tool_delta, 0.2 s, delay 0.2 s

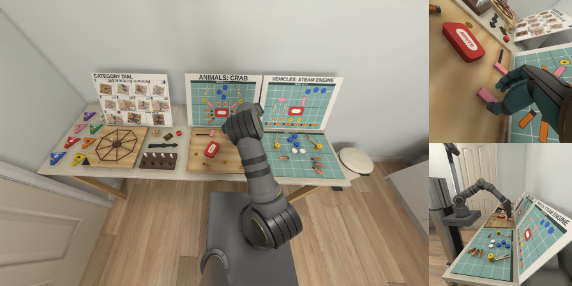R 86 659 513, 0 100 0, -95 0 30, 32, tips 13 17 104, 17 61 105, 3 63 105. Base. Camera 700, 0 83 56, 100 0 0

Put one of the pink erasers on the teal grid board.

R500500524500500500497t500501500i500499500m500497500
